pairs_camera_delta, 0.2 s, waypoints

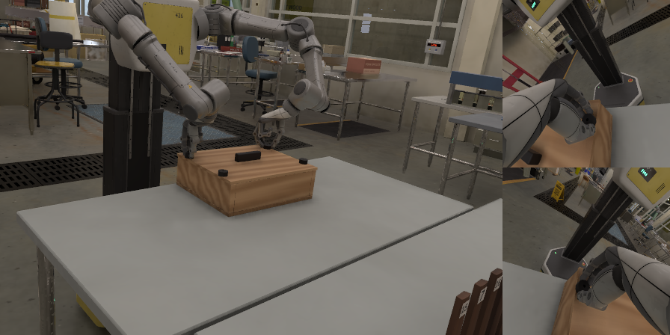R -192 -47 1442, -12 94 32, -41 -34 84, 18, tips 16 34 134, 26 70 135, 7 68 135, -11 44 66. L 60 -84 1647, -13 94 31, 95 21 -24, 19, tips 16 -33 134, 26 -67 135, 6 -69 135, -11 -44 68. Base. Camera 529, 10 -95 -30

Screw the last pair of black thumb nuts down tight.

R: position x=-1 y=+1 z=+0 rotation rx=-0.8 ry=+4.8 rz=+1.2 grip=-15 thumb thumb_x=+4 thumb_y=+37 thumb_z=-18 index index_x=-3 index_y=-20 index_z=-7 middle middle_x=-1 middle_y=-19 middle_z=-9 ring ring_x=+0 ring_y=+1 ring_z=-3 | L: position x=+0 y=+0 z=+0 grip=-15 thumb thumb_x=+3 thumb_y=-29 thumb_z=-11 index index_x=-2 index_y=+13 index_z=-4 middle middle_x=+0 middle_y=+16 middle_z=-6 ring ring_x=+0 ring_y=+0 ring_z=-3 | base forward=+0 left=+0 turn_left=+0.0
